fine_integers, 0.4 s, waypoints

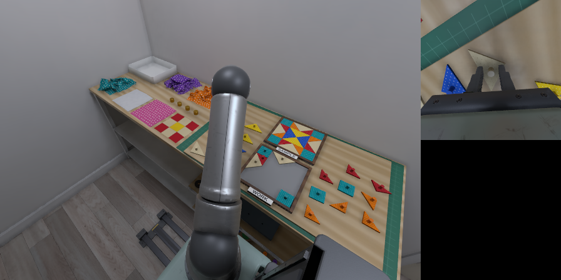R 363 -526 851, 0 0 -100, -39 -92 0, 30. Base. Camera -18 87 1486, 43 -54 -72, -79 -62 0
36281,-52643,85148,30777,-6200,39,2976,0,0,0

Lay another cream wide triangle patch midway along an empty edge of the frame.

36278,-52638,85163,30775,-6202,45,0,-13,1,0
